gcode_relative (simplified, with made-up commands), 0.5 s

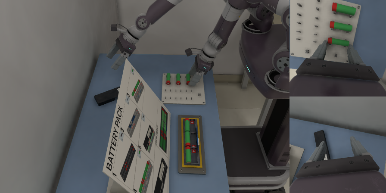R 725 -25 116, 65 23 -73, 34 -94 0, 78. L 366 -4 25, 39 -3 -92, -8 -100 0, 65. Camera 543 1000 896, 3 -71 -70, -100 -1 -4

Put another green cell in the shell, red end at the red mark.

T2 G91 G1 X-0.2 Y0.1 Z0.4 A0.0 B0.0 C0.0 S54.2
